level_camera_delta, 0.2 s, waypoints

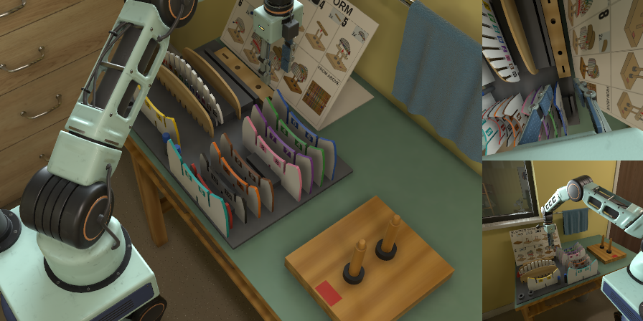R 68 1043 1063, 0 100 -1, 77 1 64, 52. Base. Camera 1195, -1 80 61, 100 1 0

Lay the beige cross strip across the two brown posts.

R495547517501505500500
